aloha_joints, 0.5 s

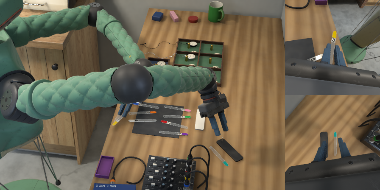R joints -35 131 18 109 84 -77 120, 727 -573 127, 7 -57 -82, -98 -21 6, 33. L joints 83 16 -91 109 -55 66 -67, 479 -226 44, -65 -36 -67, -49 87 0, 12. Torso joints 540. Camera -141 -1602 1353, 36 69 -63, 89 -46 0
[1.441, 0.274, -1.591, 1.901, -0.960, 1.152, -1.178, 0.11, -0.612, 2.288, 0.310, 1.899, 1.469, -1.340, 2.097, 0.30, 0.540]

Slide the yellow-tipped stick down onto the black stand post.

[1.518, 0.216, -1.538, 1.781, -0.982, 1.115, -1.151, 0.00, -0.525, 2.204, 0.309, 1.902, 1.437, -1.227, 1.534, 0.30, 0.540]
